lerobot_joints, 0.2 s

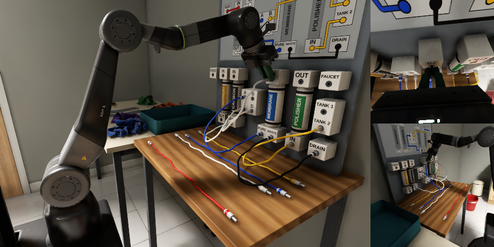R joints 4 32 43 3 66 -5, 742 -105 1111, 63 0 -78, 0 -100 0, 12. Torso joints 273. Base. Camera 92 -628 1171, 47 83 -29, 87 -50 -1
{"j1.pos": 4.2, "j2.pos": 31.9, "j3.pos": 43.4, "j4.pos": 2.9, "j5.pos": 65.7, "j6.pos": -4.5, "grip.pos": 11, "t1.pos": 273.5, "forward.pos": 0.0, "left.pos": 0.0, "turn_left.pos": 0.0}

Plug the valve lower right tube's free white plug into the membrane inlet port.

{"j1.pos": 4.2, "j2.pos": 33.1, "j3.pos": 43.0, "j4.pos": 3.2, "j5.pos": 63.3, "j6.pos": -4.6, "grip.pos": 0, "t1.pos": 273.5, "forward.pos": 0.0, "left.pos": 0.0, "turn_left.pos": 0.0}
